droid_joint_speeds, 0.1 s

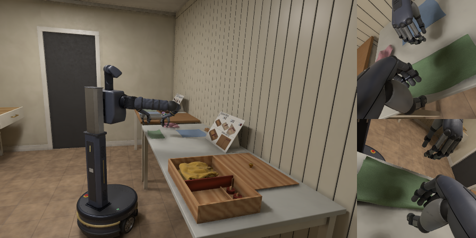R joints 84 59 -95 81 129 -80 -95, 493 -296 95, -2 5 -100, -34 94 5, 24, tips 15 28 124, 21 66 125, 4 67 125, -12 67 122, -28 69 109. L joints 84 7 -94 115 46 -77 75, 397 -134 122, 2 -1 -100, -79 62 -2, 29, tips 15 -25 124, 21 -68 126, 4 -68 125, -12 -69 122, -28 -71 109. Torso joints 663. Base. Camera -1277 -1357 605, 87 45 -21, 46 -88 4

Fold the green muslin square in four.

[-0.04, -0.01, 0.00, 0.02, -0.01, 0.05, 0.00, 0.75, 0.000, 0.000, 0.000, 0.000, 0.000, 0.000, 0.000, 0.000, 0.000, 0.000, 0.000, 0.000, 0.000, 0.000, 0.000, -0.04, -0.04, -0.03, -0.06, -0.05, 0.02, 0.00, 0.68, 0.000, 0.026, 0.000, 0.000, -0.025, 0.000, -0.004, -0.023, -0.001, 0.000, -0.025, 0.000, 0.000, -0.025, 0.000, -0.001, 0.000, 0.000, 0.00]
